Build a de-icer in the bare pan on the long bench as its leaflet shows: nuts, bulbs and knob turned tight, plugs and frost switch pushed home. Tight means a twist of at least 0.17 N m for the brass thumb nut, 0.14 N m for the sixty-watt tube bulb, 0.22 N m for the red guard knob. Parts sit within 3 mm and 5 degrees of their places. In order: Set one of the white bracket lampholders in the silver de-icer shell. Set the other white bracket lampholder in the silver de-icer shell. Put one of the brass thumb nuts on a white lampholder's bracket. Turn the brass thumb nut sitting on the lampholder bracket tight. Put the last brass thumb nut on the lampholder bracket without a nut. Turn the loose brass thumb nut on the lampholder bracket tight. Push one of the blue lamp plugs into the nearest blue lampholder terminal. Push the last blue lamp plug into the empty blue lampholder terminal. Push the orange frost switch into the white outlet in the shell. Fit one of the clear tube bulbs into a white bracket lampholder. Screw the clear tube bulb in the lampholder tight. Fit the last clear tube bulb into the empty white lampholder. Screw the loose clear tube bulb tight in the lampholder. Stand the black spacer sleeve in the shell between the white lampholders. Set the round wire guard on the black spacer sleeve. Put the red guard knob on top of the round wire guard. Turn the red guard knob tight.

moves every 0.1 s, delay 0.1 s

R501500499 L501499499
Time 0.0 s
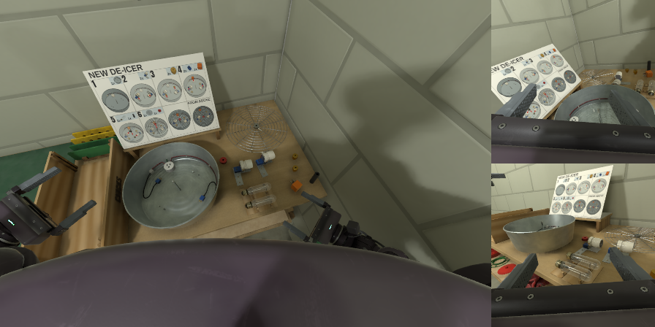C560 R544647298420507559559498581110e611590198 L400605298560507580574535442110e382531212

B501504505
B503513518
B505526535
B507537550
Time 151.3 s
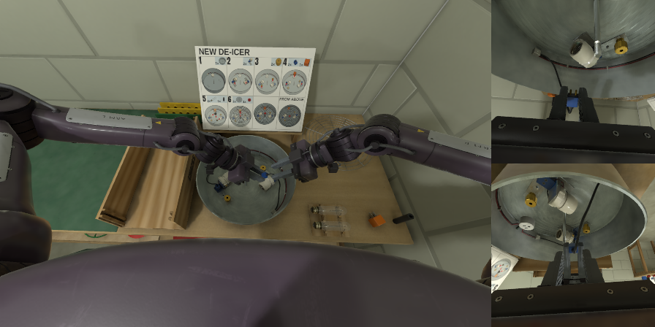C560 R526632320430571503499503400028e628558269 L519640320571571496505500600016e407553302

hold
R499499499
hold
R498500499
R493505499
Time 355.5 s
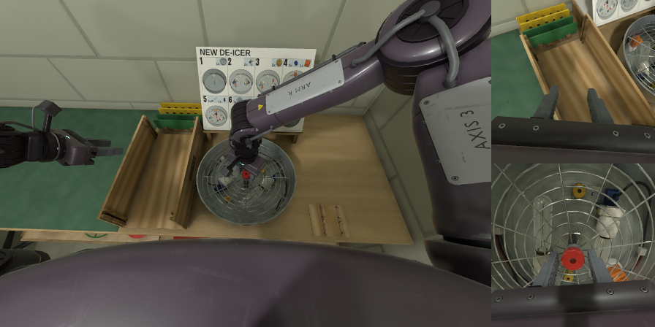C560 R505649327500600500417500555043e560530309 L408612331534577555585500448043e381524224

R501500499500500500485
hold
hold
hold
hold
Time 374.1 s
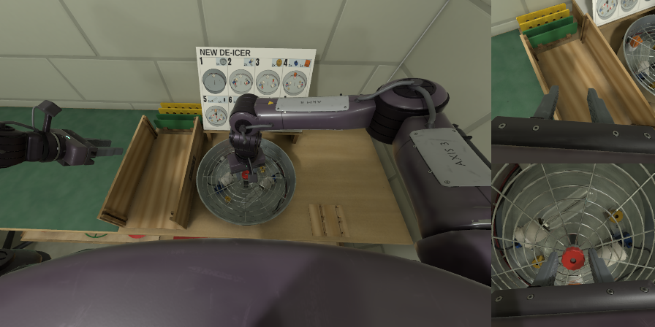C560 R505650327500600500404500472045e573558311 L408612331534577555585500448043e381524224

R505462498502486502500e510467500
R511466498503477503500
R517477497503469504500
R522483498505464504500
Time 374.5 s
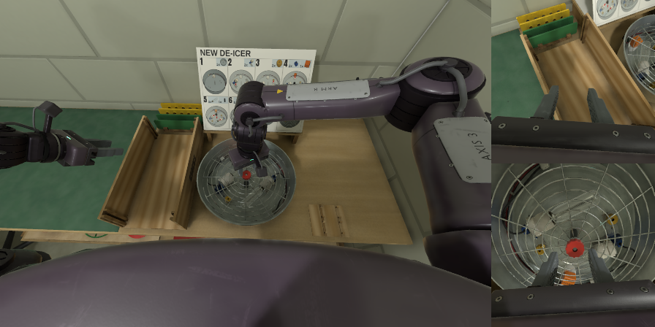C560 R509638326496600503415498447045e582547309 L408613331534577555585500448043e381524225

R523487498507461504500
R523490498508460504500e533488485
R523490497509459503500e534487482
R523490497510459502500e533490480
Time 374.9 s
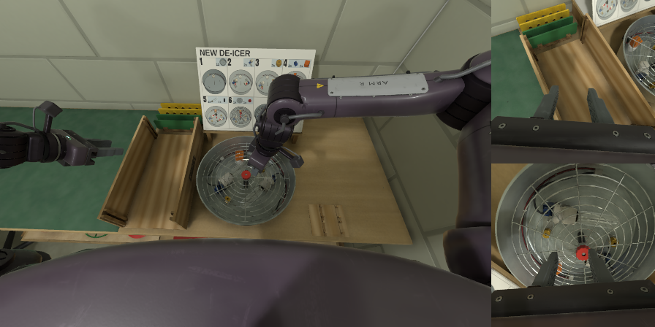C560 R518633326486599509461503408045e598541302 L408613331534577555585500447043e380524224

R524490497511459501500e532493478
R525490497512459501500e533493474
R524490497513460501500
R524490497514460500500
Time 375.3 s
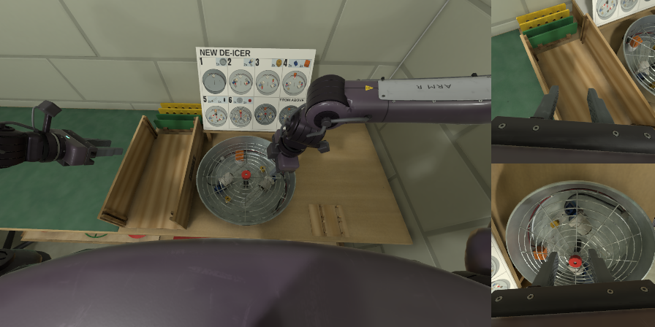C560 R528628325477596515522520404045e613538290 L408612331534577555585500447043e381524224

R524490497515460499500
R524490497517461498500
R524491497517461498500e525502464
R524490497518461497500e523504462
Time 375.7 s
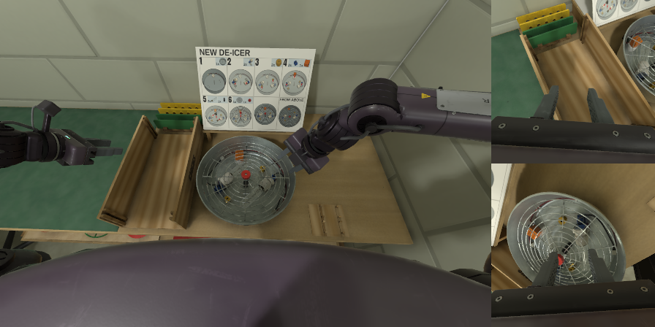C560 R538624324468592521571538441045e626539275 L408612331534577555585500447043e380524225

R524490497519462497500e522508459
R524491497520463496500
R524490498521463496500
R524490497522464495500
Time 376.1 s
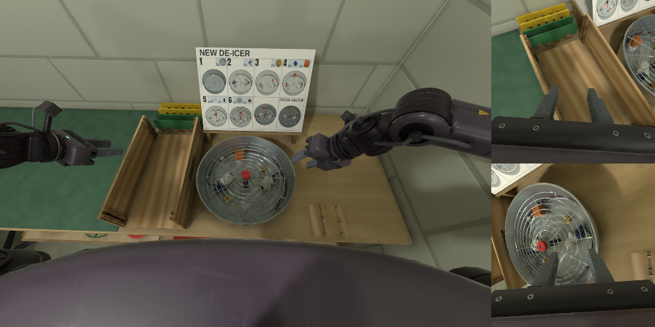C560 R549620324459587526591542503045e634544256 L408613331534577555585500448043e380524225

R524490497523464494500
R523490497523465493500
R522490497523467494500
R519491498521472494500
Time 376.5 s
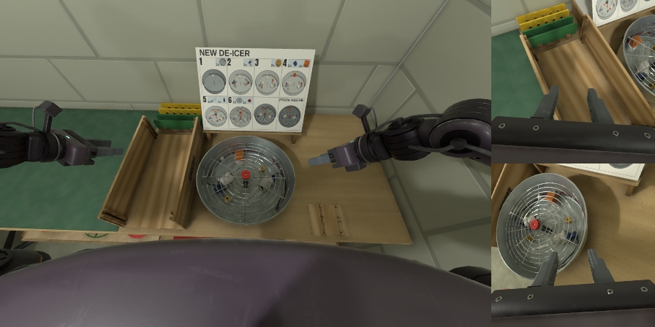C560 R559615323450581531576523561045e637551239 L408613332534577555585500448043e380524225

R516493498517478495500
R511495498512484496500
R507497499508491498500
R503499499504496499500
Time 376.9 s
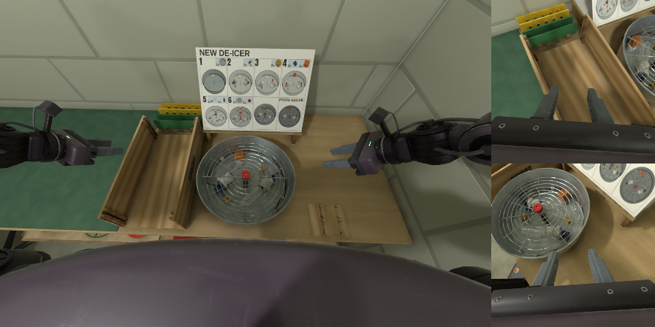C560 R565613323446577534554501584045e636554232 L408613332534577555585500448043e380524225

hold
hold
hold
hold
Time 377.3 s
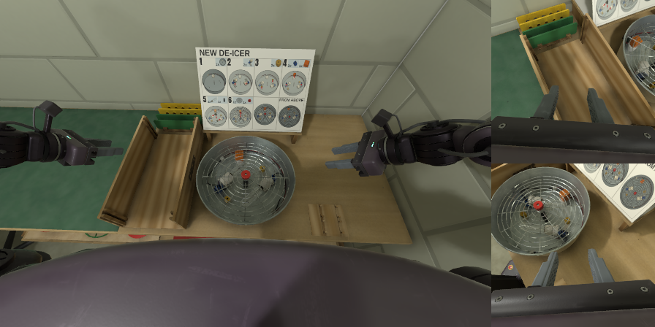C560 R566613323445576534553499585045e636554231 L408613332534577555585500448043e380524225

hold
hold
hold
hold
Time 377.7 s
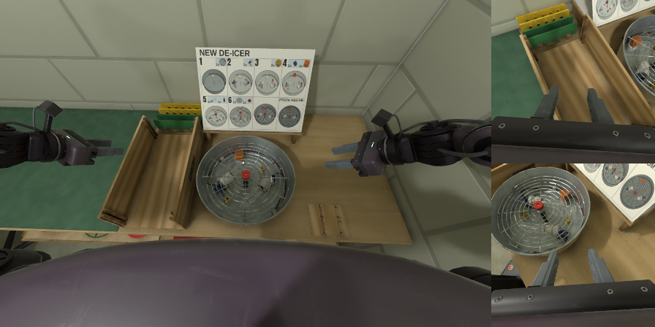C560 R566613323445577534553500585045e636554231 L408613332534577555585500448043e380524225

hold
hold
hold
hold
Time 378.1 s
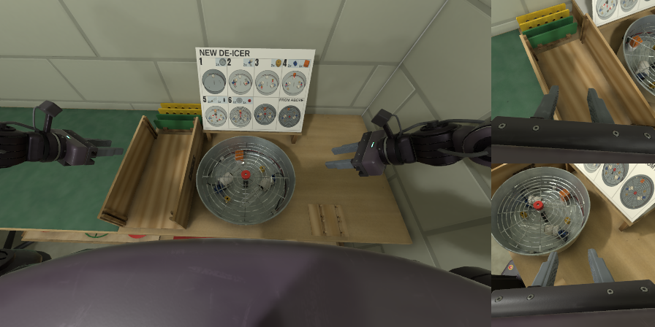C560 R566613323445577534553500585045e636554231 L408613332534577555585500448043e380524225

done
